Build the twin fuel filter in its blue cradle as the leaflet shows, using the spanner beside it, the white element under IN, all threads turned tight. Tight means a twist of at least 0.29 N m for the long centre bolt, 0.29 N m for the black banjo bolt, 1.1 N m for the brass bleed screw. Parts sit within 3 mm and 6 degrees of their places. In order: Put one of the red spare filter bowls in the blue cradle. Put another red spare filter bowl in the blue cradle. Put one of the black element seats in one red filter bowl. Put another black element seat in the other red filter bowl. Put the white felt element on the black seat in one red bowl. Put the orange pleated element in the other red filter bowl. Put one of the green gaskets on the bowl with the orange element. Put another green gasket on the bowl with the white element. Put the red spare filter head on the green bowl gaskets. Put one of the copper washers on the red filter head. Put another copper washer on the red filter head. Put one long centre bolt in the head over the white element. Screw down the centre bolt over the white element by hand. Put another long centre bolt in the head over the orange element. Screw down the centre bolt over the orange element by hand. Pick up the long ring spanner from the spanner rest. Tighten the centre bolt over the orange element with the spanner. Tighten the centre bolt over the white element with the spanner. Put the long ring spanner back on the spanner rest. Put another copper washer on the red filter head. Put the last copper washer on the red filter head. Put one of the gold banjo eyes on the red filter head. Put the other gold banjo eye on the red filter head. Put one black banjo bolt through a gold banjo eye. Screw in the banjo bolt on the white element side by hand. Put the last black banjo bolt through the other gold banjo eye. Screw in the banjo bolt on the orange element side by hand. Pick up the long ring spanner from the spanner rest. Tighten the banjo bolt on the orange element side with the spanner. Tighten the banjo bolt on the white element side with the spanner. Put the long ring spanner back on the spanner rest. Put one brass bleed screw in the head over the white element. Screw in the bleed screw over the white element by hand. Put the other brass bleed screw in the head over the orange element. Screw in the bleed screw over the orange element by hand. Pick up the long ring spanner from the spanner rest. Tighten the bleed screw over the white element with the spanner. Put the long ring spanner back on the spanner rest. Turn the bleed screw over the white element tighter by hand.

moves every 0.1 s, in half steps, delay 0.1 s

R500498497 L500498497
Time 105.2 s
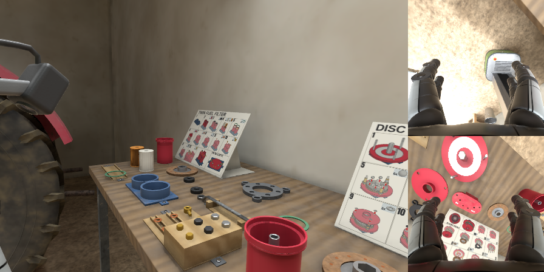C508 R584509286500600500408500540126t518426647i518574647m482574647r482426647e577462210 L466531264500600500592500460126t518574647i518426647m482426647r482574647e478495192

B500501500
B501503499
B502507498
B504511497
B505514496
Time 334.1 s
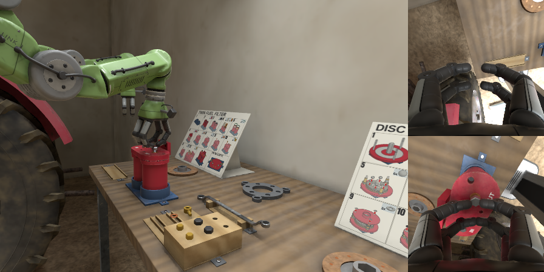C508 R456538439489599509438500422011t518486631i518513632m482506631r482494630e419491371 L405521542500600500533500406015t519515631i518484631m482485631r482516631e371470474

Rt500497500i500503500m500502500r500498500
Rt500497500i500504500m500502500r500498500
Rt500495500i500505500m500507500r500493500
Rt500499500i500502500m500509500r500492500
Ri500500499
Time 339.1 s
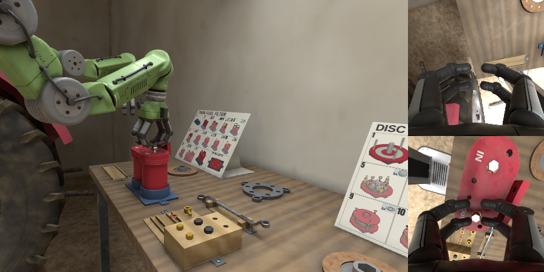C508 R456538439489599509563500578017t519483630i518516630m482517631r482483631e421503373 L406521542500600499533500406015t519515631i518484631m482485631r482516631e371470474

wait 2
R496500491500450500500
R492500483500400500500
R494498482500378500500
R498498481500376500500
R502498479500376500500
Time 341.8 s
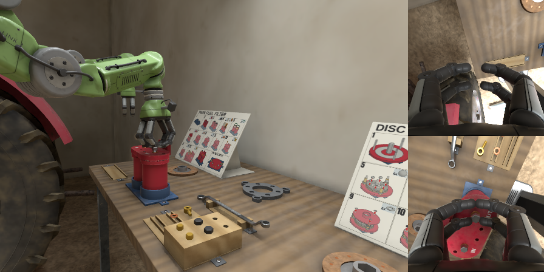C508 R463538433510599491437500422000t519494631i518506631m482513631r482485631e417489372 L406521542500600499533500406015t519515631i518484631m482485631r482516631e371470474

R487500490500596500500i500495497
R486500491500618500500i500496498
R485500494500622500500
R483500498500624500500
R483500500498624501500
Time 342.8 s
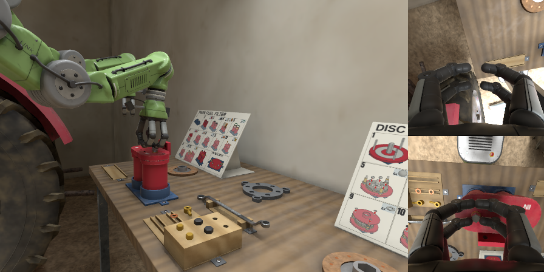C508 R455538434488599494457500590000t519493630i518505630m482513631r482486631e421496375 L405521542500600500533500406015t519515631i518484631m482485631r482516631e371470474

R500500513500624500500
R504500512501624502500i500497498
R507498510501616502500t500501499
R505498504500574500500t500498499i500501499m500497498r500503498
Rt500493500i500508500m500501499r500500499
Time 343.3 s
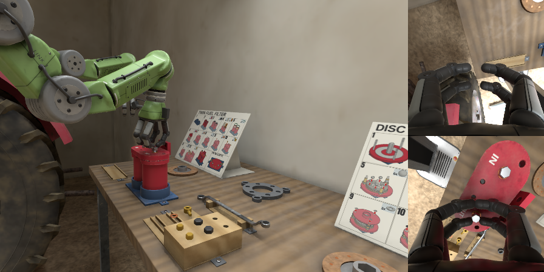C508 R456538439489599508559500581000t519492630i518505630m482513631r482486631e421503374 L406521542500600499533500406015t519515631i518484631m482485631r482516631e371470474

Rt500491501i500512501m500503500r500498500
Ri500511501m500504500r500497500
Rm500503500
Ri500502500
hold
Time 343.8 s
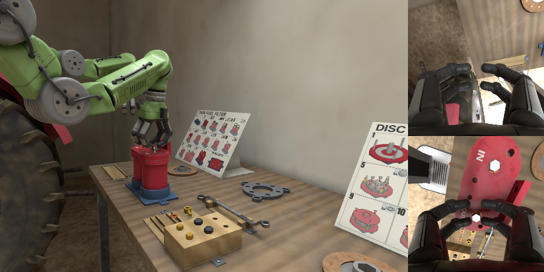C508 R456538438489599508562500578018t519483631i518517631m482517631r482484631e421503373 L406521542500600500533500406015t519515631i518484631m482485631r482516631e371470474

R499500498500492500500
R497498492500450500500
R494498485501406502500
R494498479501382502500
R497498480500376500500
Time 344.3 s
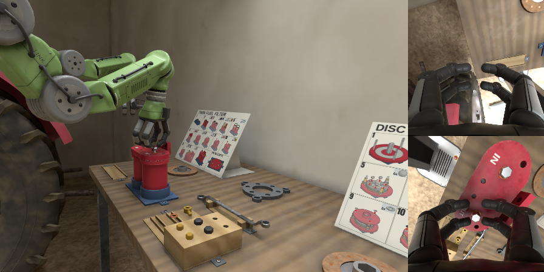C508 R455538437486599503522500598018t519483631i518517631m482517631r482483631e422500374 L406521542500600499533500406015t519515631i518484631m482485631r482516631e371470474

R500498480500376500500
R504498482500376500500
R508498484502376499500
R512500486500378500500
R514500489500378500500
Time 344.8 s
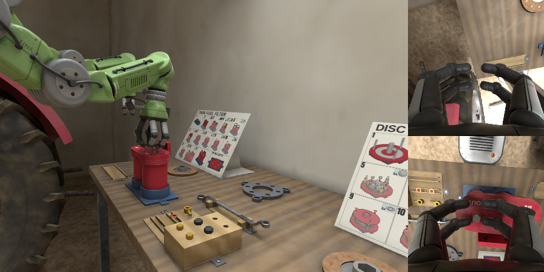C508 R457538432493599488415500553018t519483631i518517631m482517631r482483631e421492375 L406521542500600499533500406015t519515631i518484631m482485631r482516631e371470474

R517498492500376500500
R515498496500376500500
R514498499500378500500
R514498502502378499500
R514498505502386499500t499504500i500497500m500497500r500503500
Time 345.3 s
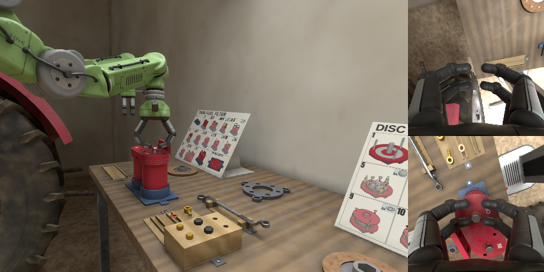C508 R461538432506599487410499456018t519483631i518517631m482517631r482483631e418489374 L406521542500600499533500406015t519515631i518484631m482485631r482516631e371470474

R508500504502426499500t499506500i500495500m500495500r500505500
R503500500500472500500t500506499i500495500m500495500
Rt500504499i500495500m500495500r500505500e498454494
Rt500503500i500495500m500499500r500500499e498456494
Rt500503500i500495500r500500499
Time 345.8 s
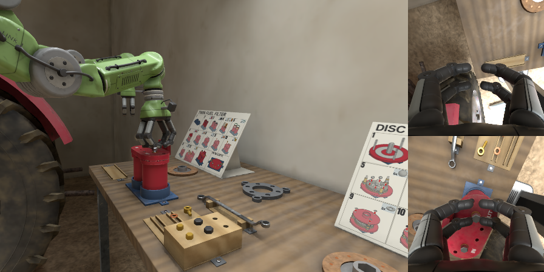C508 R463538433511599491438500422006t518489630i518511631m482514631r482486631e417489373 L406521542500600499533500406015t519515631i518484631m482485631r482516631e371470474

Rt500503500i500495500
Rt500504500i500495500
Rt500504500
Rt500499499i500499499m500498499
Rt500500498i500497497m500496498r500504498
hold
Rt500502498i500495497m500494497r500505497
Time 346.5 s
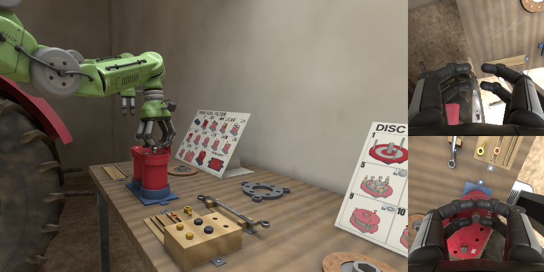C508 R463538433511599491437500422000t518492630i518505630m482513631r482486630e417489372 L406521542500600499533500406015t519515631i518484631m482485631r482516631e371470474

Rt500501500i500497499m500496498r500503499
Rt500501500
R498498497500508500500i500498499
R494498492500550500500t500501499
R489498488500596500500
R484500489500618500500
R482500493500622500500
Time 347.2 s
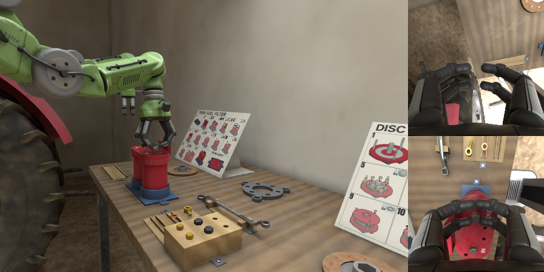C508 R461538432506599487409500458000t518492630i518505630m482513631r482486631e419490374 L406521542500600500533500406015t519515631i518484631m482485631r482516631e371470474

R483498498500622500500e512502509
R483498500500624500500e512494506
R485498504500624500500e510492503
R486500508500624500500r500503498e508498501
R490500510500624500500e505508496
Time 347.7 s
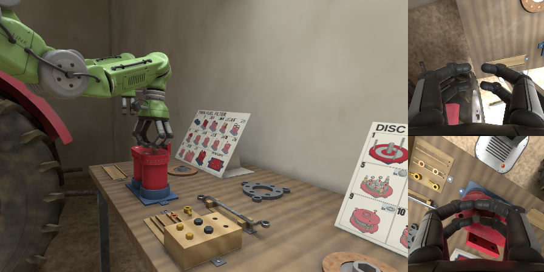C508 R456538432492599489422500563000t518492630i518505630m482513631r482486631e420489375 L406521542500600499533500406015t519515631i518484631m482485631r482516631e371469474

R494500512501624502500
R498498514501624502500
R501498514500622500500
R504500512500622500500
R506500511502616499500
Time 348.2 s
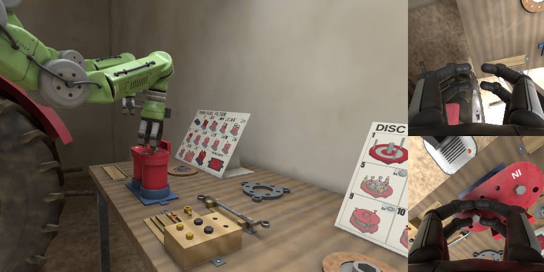C508 R455538437487599503523501597000t518492630i518505630m482513631r482486631e421497373 L406521542500600500533500406015t519515631i518484631m482485631r482516631e371470474

R504498505502574499500t500499500i500501499m500498498r500502499
R500498500501528502500t500495500i500507500m500501499r500499499
Rt500492501i500511501m500503500r500498500
Ri500510501m500503500r500497501
Rr500498501
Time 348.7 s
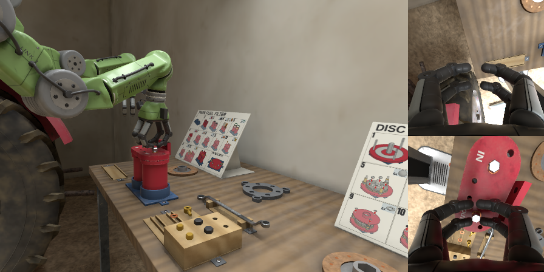C508 R456538439489599509563500578010t518486630i518512630m482515630r482485630e421499372 L406521542500600500533500406015t519515631i518484631m482485631r482516631e371470474

Ri500503500
hold
R499500496502492499500
R497500490502450499500
R494498485500406500500
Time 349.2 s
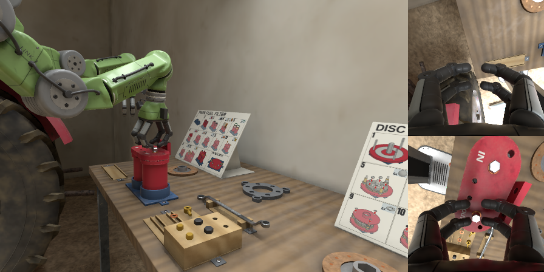C508 R456539438489599509558500582017t518484631i518517631m482517631r482484631e420499372 L406521542500600499533500406015t519515631i518484631m482485631r482516631e371470474

R496498481500382500500
R498498481500376500500
R501500482500376500500
R504498482500376500500
R507498482500376500500
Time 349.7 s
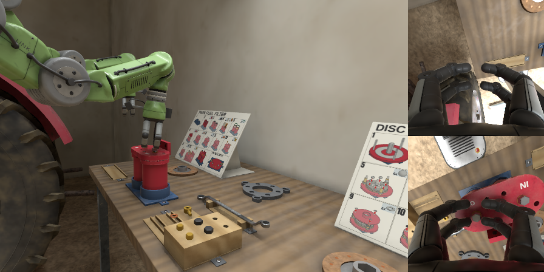C508 R455539434487599494456500590017t518484631i518517631m482517631r482484631e421491374 L406521542500600499533500406015t519515631i518484631m482485631r482516631e371470474

R511498484502376499500
R514498489502378499500
R517500492500378500500e493476500 Le501502502
R516500495499376498500
R516498501502376499500
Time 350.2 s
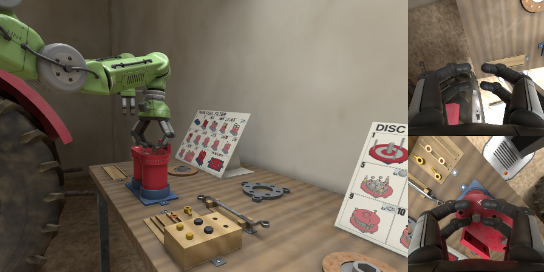C508 R459538431499599486400499500017t518484631i518517631m482517631r482484631e419485374 L406521542500600499533500406015t519515631i518484631m482485631r482516631e371470474

R514498502500378500500
R514498505500386500500t500504500i500497500m500497500r500503500
R507500502502426499500t500506500i500495500m500495500r500505500
R502498499502472499500i500495500m500495500r500505500
R499498498t500504500i500495500m500495500r500501500
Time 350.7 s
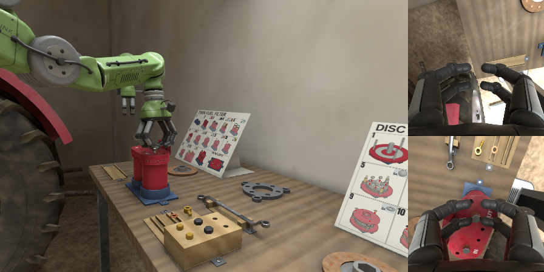C508 R463538433511599491437500422010t518488631i518514631m482514631r482485631e417484372 L406521542500600499533500406015t519515631i518484631m482485631r482516631e371470474

Rt500503500i500495500m500499500
Rt500503500i500495500
Rt500504500i500495500
Rt500504499i500495499m500500499
Rt500499499i500499499m500498499r500502499
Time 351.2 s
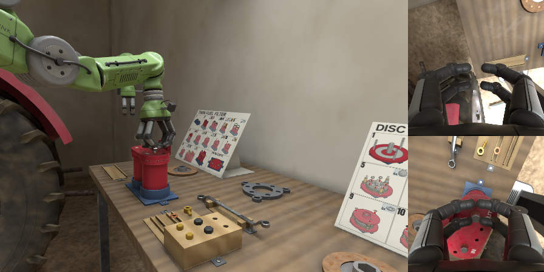C508 R463538433511599491437500422000t518493631i518507631m482513631r482485631e417484372 L406521542500600499533500406015t519515631i518484631m482485631r482516631e371470474

Rt500501498i500497497m500495497r500505497
R499498496500508500500t500500499i500498498m500495498r500504498
R494498492500550500500t500502498i500496498m500494497r500506497
R489498488500596500500i500497499
R486500491500618500500t500501499i500498499m500495498r500504498
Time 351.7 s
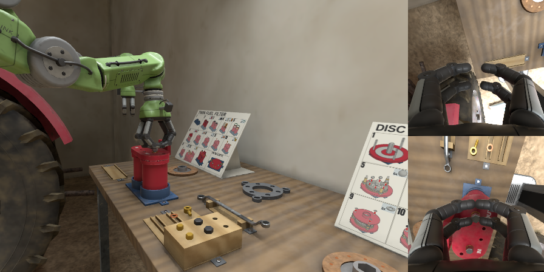C508 R461538432507599488415500448000t518493630i518506630m482513631r482486631e418484373 L406521542500600500533500406015t519515631i518484631m482485631r482516631e371470474

R482500493500622500500
R483498498500624500500m500495498r500504498
R483500500500624500500
R485500504500624500500
R488500507500622500500
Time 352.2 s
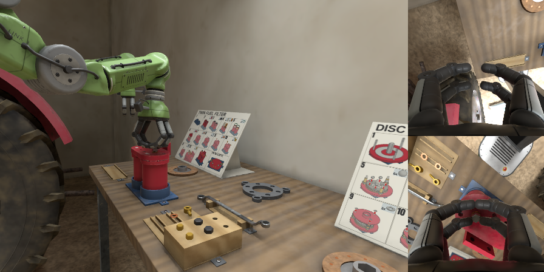C508 R457538432493599489416500554000t518492630i518506630m482513631r482486631e420488374 L406521542500600500533500406015t519515631i518484631m482485631r482516631e371470474

R490500510501622502500
R494500512501624502500
R497500512501624502500
R500500513500622500500
R504500512500622500500
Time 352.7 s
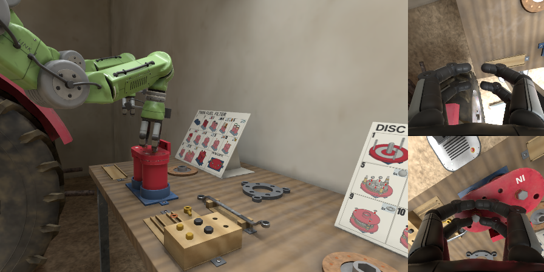C508 R455539437487599502512500599000t518492630i518506630m482513631r482486631e421496373 L406521542500600500533500406015t519515631i518484631m482485631r482516631e371470474

R506500511501616502500i500499499
R505498504501574502500t500498500i500502500m500497498r500502499
R502498499500528500500t500494501i500507501m500501499r500500499
Rt500491501i500510501m500503499r500497500
Ri500509501m500504499
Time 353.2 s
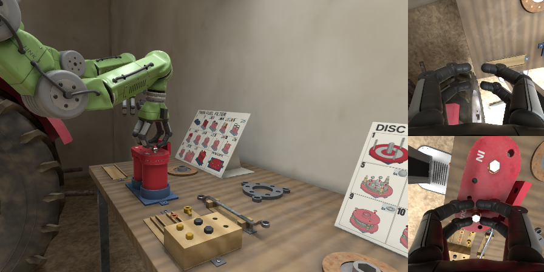C508 R456539439489599508563500578007t518487630i518511630m482514631r482486630e420499372 L406521542500600500533500406015t519515631i518484631m482485631r482516631e371470474

Rm500503500
hold
hold
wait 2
R496500491500452500500
R494500485500402500500
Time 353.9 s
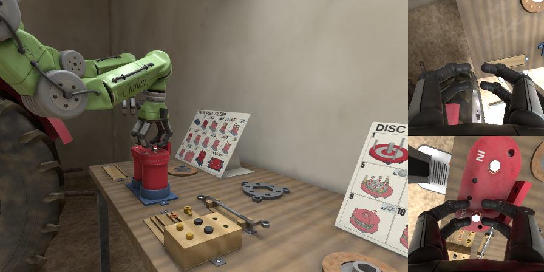C508 R456539438489599508560500580017t518483631i518516631m482517630r482483631e421499373 L406521542500600499533500406015t519515631i518484631m482485631r482516631e371470474

R494498482501378502500
R497498480501376502500
R502498479500376500500
R506500481500376500500
R508498484500376500500
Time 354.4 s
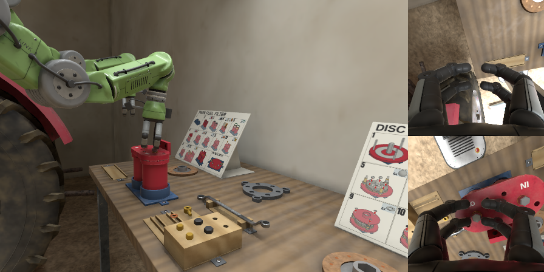C508 R455539434488599494456500590017t518483631i518516631m482517630r482483631e421492374 L406521542500600499533500406015t519515631i518484631m482485631r482516631e371470474

R510498487500376500500
R513498490500378500500
R516500491500378500500
R516498495502376499500
R514498499502376499500
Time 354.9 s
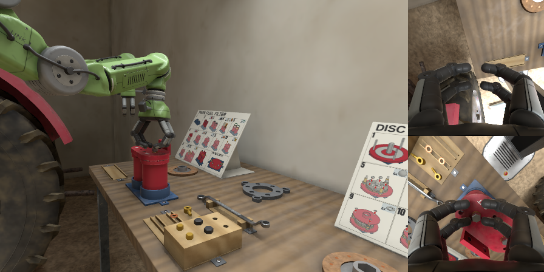C508 R459539431500599486400500500017t518483631i518516631m482517630r482483631e419487374 L406521542500600499533500406015t519515631i518484631m482485631r482516631e371470474

R515498504500378500500
R514500505500386500500t500504500i500497500m500497500r500503500
R507500502502426499500t500506500i500495500m500495500r500505500
Ri500495500r500505500e496480495
R499498498t500504500i500495500m500495500r500501500
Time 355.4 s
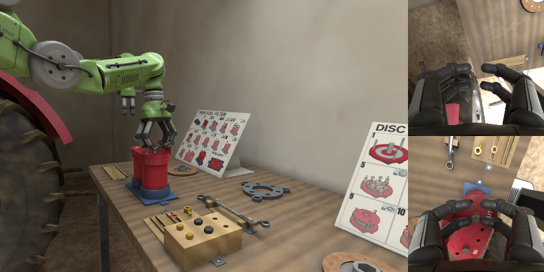C508 R463539433511599492437500422010t518487631i518514631m482514631r482486631e417485372 L406521542500600499533500406015t519515631i518484631m482485631r482516631e371470474

Rt500503500i500495500m500499500r500500499
R498500497500500500500t500503500i500495500
Rt500504500i500495500
R500498497t500504500i500495500
Rt500504500
